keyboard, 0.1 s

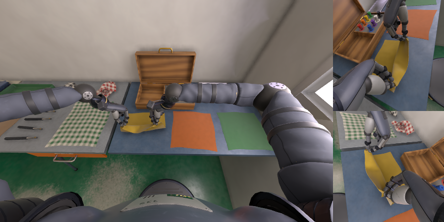R -52 498 313, 0 93 -36, -67 26 69, 0, tips 16 48 124, 23 58 124, 5 55 126, -11 43 56, -22 42 51. L -231 499 310, 0 93 -36, -69 -26 -67, 0, tips 16 -42 125, 23 -54 124, 6 -52 126, -10 -43 56, -22 -42 51. Base. Head 0 52. Camera 592, 0 78 62, 100 0 0

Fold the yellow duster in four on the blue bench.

R> r1 w2 L> d1 r1 w2 k1
